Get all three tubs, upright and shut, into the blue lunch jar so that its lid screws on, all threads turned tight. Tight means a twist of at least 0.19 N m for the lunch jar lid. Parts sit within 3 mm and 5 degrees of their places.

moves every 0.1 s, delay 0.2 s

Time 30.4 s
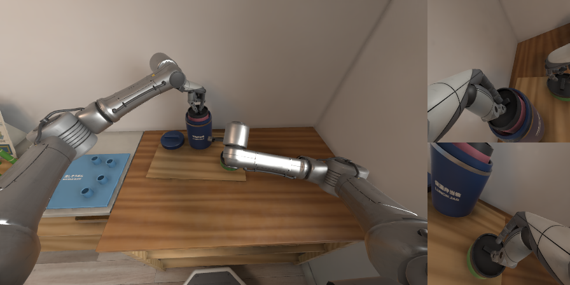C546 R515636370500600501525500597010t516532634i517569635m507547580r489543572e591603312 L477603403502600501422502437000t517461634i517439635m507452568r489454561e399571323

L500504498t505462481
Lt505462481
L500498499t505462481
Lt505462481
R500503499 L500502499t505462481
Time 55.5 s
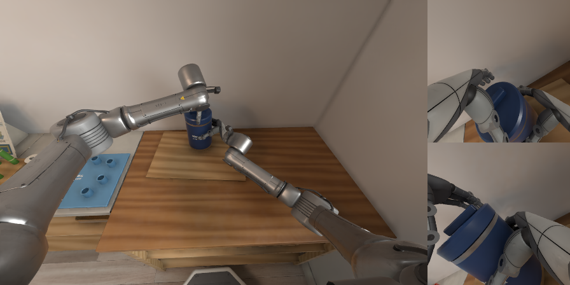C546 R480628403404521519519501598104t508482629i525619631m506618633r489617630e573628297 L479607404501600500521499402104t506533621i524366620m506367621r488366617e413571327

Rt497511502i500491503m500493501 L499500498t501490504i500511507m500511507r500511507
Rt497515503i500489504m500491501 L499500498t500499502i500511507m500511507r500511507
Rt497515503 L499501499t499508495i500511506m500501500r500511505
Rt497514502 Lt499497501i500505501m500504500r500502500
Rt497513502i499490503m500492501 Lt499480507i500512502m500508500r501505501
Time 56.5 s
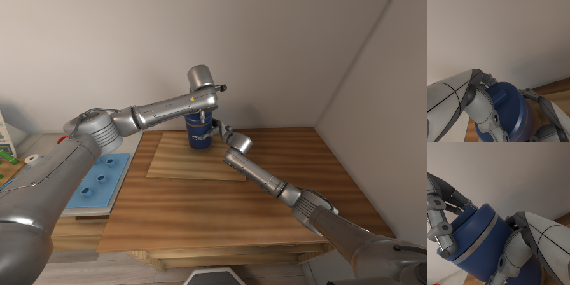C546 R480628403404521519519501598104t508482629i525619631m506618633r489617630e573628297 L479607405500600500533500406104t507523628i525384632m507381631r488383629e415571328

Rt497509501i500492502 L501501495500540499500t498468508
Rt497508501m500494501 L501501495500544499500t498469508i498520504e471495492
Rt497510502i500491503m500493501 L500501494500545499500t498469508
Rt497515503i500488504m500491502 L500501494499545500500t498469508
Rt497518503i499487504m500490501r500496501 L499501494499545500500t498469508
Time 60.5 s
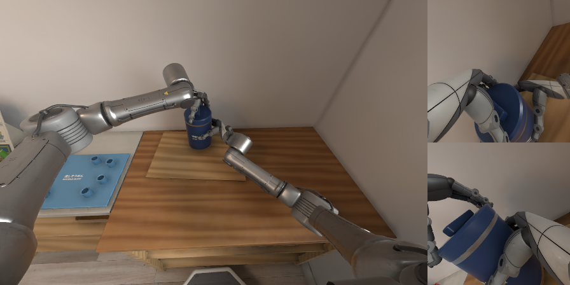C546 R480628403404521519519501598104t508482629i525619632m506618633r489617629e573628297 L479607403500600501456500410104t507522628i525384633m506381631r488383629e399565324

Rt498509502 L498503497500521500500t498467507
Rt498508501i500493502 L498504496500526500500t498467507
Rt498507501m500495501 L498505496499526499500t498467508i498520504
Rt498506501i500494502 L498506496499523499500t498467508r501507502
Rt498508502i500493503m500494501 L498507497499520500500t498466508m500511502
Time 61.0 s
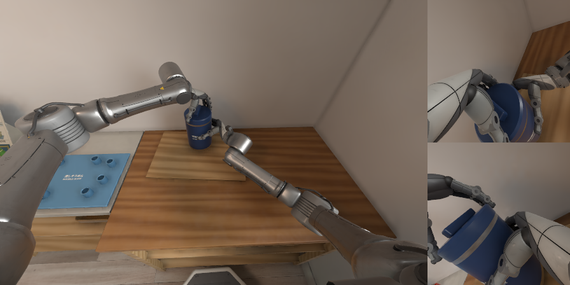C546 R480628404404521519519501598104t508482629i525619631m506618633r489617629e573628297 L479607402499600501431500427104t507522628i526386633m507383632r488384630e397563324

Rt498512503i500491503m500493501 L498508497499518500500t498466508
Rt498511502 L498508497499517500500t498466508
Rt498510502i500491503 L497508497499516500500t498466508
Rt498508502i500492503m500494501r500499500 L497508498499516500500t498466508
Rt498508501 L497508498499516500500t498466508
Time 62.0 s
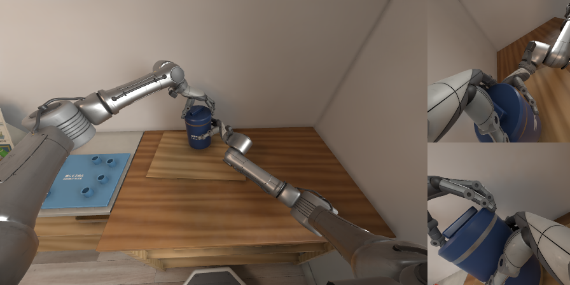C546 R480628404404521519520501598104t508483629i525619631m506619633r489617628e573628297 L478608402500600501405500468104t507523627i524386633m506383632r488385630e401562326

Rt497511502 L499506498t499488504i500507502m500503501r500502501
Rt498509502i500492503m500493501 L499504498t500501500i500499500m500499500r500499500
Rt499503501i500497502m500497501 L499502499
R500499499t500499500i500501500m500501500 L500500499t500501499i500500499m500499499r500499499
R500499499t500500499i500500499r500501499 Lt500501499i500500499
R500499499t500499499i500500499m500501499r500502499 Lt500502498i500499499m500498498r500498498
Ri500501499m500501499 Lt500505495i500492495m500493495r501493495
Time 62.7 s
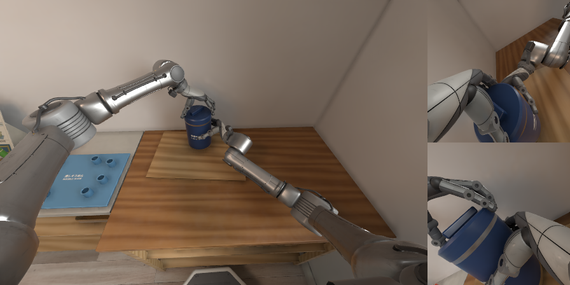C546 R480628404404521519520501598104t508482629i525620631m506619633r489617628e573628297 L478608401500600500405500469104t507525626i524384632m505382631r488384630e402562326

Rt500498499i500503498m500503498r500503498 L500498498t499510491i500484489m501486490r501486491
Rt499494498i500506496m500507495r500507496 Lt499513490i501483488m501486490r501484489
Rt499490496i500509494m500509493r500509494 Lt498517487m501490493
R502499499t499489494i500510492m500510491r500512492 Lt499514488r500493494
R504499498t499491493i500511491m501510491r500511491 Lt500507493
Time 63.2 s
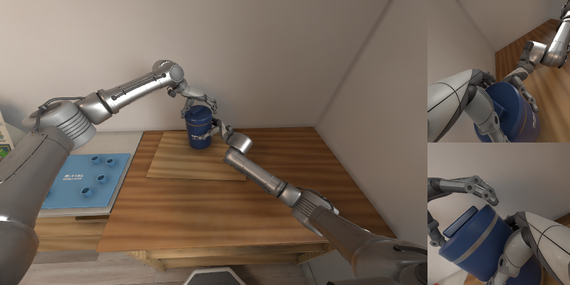C546 R480628403404521519519500598104t507477627i525624628m506625629r489624624e574628297 L478608401500600500405500470104t507528625i524367621m506367621r489368619e402562325

R509497497t499490491i500511490m501510491r500511491 L500491498
R516494496t499492493i500510491m500510491r500508493 L500479498t500501500e503486503
R527490494t500495495r500507494 L498464497t500499501
R537487491r500504496 L497454494t500497502
R543486490m500501499 L491451487t500497502
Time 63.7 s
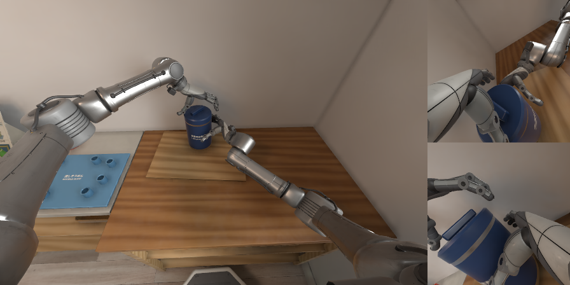C546 R485627402404521519519500598104t506462617i525641614m506641614r489640612e580626295 L478603401500600500405500470104t506538616i525365619m507364619r489363615e401557325

R544486491 L485454481
R536487492 L481466479
R526490494 L482478480
R514495496 L488490487
L495496494
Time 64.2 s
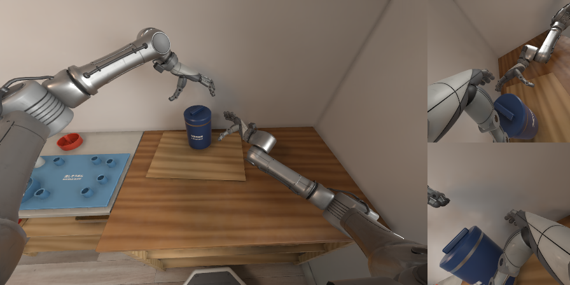C546 R504620398404521519519500598104t506461615i525642612m506643613r489643608e598620292 L472582394500600501405500470104t506535618i525365619m507364619r489363615e391549322

hold
hold
hold
hold
hold
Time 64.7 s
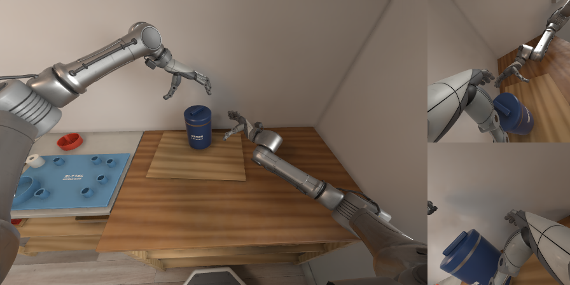C546 R507620398404521519519500598104t506461615i525642612m506643613r489643608e600619291 L470580392500600500405500470104t506535618i525365619m507364619r489363615e390548321

R500499499
hold
hold
hold
hold
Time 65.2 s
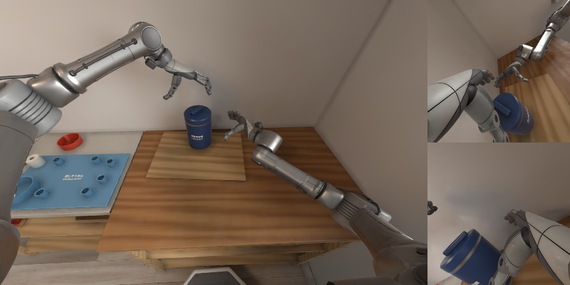C546 R507620398404521519519500598104t506461615i525642612m506643613r489643608e600619291 L470580392500600500405500470104t506535618i525365619m507364619r489363615e390548321

hold
hold
hold
hold
hold
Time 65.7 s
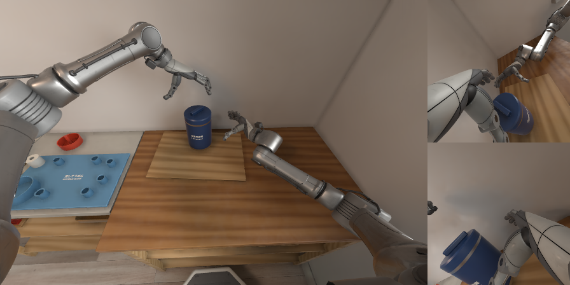C546 R507620398404521519519500598104t506461615i525642612m506643613r489643608e600619291 L470580392500600500405500470104t506535618i525365619m507364619r489363615e390548321

done
